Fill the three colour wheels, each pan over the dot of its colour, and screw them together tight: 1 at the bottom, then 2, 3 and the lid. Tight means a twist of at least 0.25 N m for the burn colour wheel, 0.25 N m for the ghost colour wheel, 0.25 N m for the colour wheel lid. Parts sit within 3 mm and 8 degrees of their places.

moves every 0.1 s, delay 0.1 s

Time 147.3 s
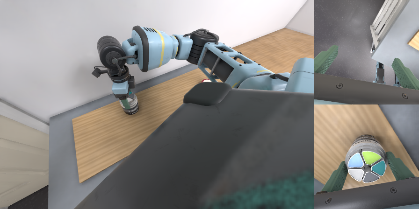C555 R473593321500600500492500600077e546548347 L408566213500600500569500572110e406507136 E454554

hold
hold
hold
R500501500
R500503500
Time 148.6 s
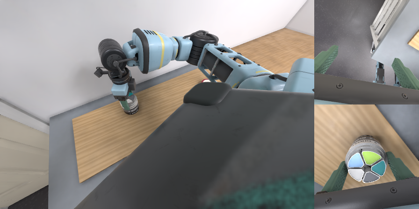C555 R473595321499600500508500600077e546549347 L408566213500600500569500572110e406507136 E454554

R500507500500540500500
R500507500500540500500
R500507501500540500500
R500507501500539500500
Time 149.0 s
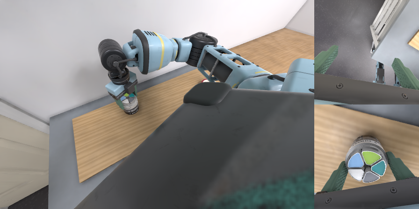C555 R473595321499600500562500579077e545550347 L408566213500600500569500572110e406507136 E454554

R500507501500540500500
R500507501500540500500
R500507501500540500500
R500507501500540500500
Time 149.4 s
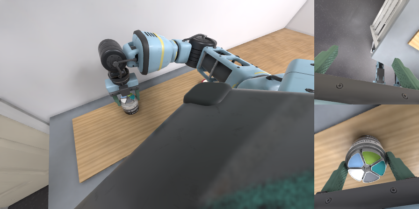C555 R473595321499600500595501531077e545551347 L408566213500600500569500572110e406507136 E454554

R501507501500540500500
R501507501500539500500
R501507501500539500500
R501506501500540500500
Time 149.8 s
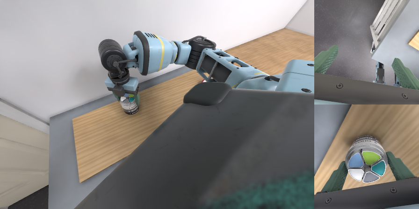C555 R473595321499600500596501474077e545553347 L408566213500600500569500572110e406507136 E454554

R501506501500540500500
R501507501500540500500
R501507501500540500500
R501507501500540500500
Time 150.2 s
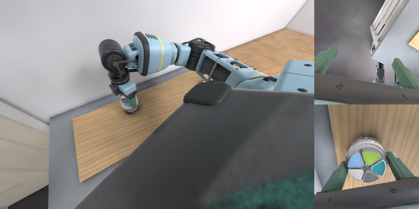C555 R473595321499600500565501424077e545555346 L408566213500600500569500572110e406507136 E454554

R502507501501540500500
R502507501500539499500
R502507500500540499500
R502507500501540499500
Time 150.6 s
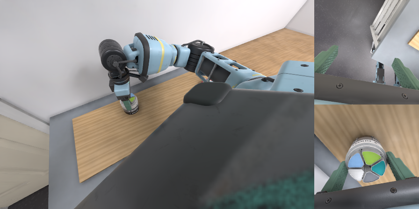C555 R473595322499600500513500401077e545556346 L408566213500600500569500572110e406507136 E454554

R502507500500540499500
R502507500500540499500
R502507500500539499500
R502507500500539499500
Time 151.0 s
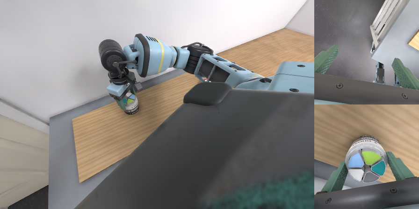C555 R473595322499600500455500411077e545558346 L408566213500600500569500572110e406507136 E454554

R502507499500540499500
R502507499500540499500
R502507499500539499500
R501508499500539499500
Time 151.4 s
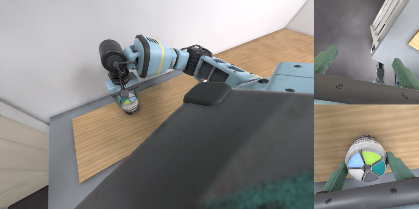C555 R473595322499600501413499451077e544560345 L408566213500600500569500572110e406507136 E454554

R501507499500540499500
R501507499500540499500
R501507499500540499500
R501508499500539499500
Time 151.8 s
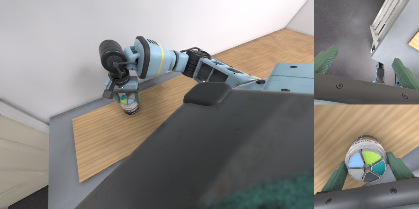C555 R473595322499600501400499508077e544562344 L408566213500600500569500572110e406507136 E454554

R501507499500539499500
R501507499499540499500
R500507499499537499500
R500508499500528499500
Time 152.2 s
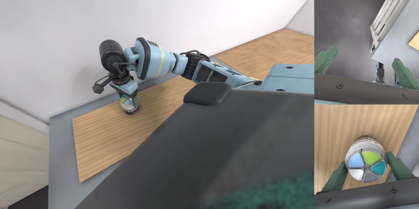C555 R473595322499600500421499561077e544565343 L408566213500600500569500572110e406507136 E454554

R500508499500518500510
R500507499
R500506499499503499500
R500499500
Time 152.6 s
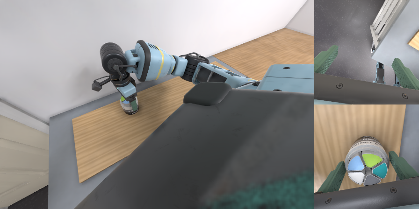C555 R473597321500600500436500577087e544567343 L408566213500600500569500572110e406507136 E454554

R500495500500495500500
R500494500500480500500
R500495500500466500500
R500497500500461500500
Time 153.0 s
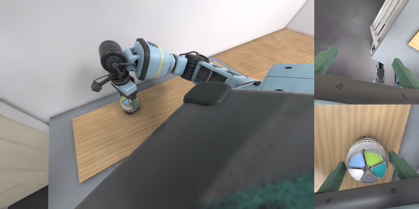C555 R473596321500600500423500563087e543566343 L408566213500600500569500572110e406507136 E454554

R500498500500461500500
R500500500500468500500
R500500500500478500481
R500500500500488500500
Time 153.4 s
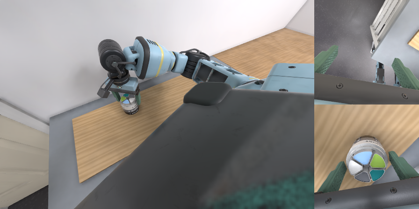C555 R473595321500600501401500517087e543563344 L408566213500600500569500572110e406507136 E454554

hold
R501501500500499500500
R501503500
R500505500
R500507500
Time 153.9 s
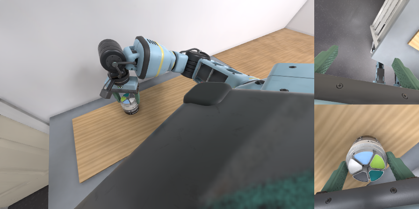C555 R473595321500600501400500509077e543563344 L408566213500600500569500572110e406507136 E454554

hold
hold
R501507500500507500500
R501507500500517500500
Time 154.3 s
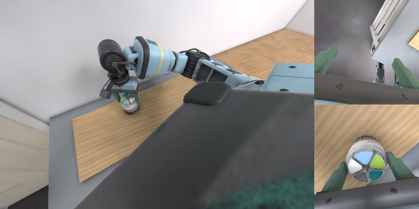C555 R473595321500600501401500510077e543563344 L408566213500600500569500572110e406507136 E454554

R501508500500524500500
R501507500500526500500
R501507500500526500500
R501507500500526500500
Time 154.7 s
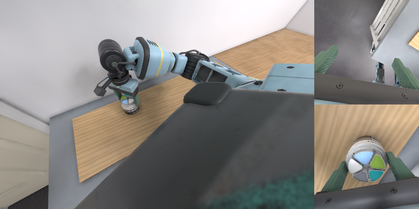C555 R473595321500600500410500543077e543564343 L408566213500600500569500572110e406507136 E454554

R501507500500522500500
R500508500500516500500
R500507500500510500500
hold
